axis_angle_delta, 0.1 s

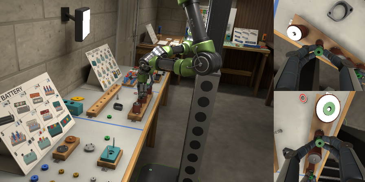R 243 -69 108, -1 0 -100, -94 -34 1, 15, tips 0 -17 145, 12 15 146, -12 15 146. L 241 91 109, 0 1 -100, 50 -87 -1, 15, tips 0 17 145, 12 -15 146, -12 -15 146. Base. Camera -20 1394 648, 20 -91 -36, -97 -24 8

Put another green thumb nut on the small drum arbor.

right position: 0.1 -0.1 0.0; rotation: -0.01 -0.01 -1.00 33.0; gripper: 0.0; thumb: 0.0 1.3 -0.4; index: 0.0 -1.0 -0.3; middle: 0.0 -1.2 -0.4
left position: 0.0 -0.1 -0.1; rotation: -0.01 0.01 -1.00 33.0; gripper: 0.1; thumb: 0.0 -1.2 -0.5; index: 0.0 1.1 -0.4; middle: 0.0 1.0 -0.4
base: 0.0 0.0 0.0
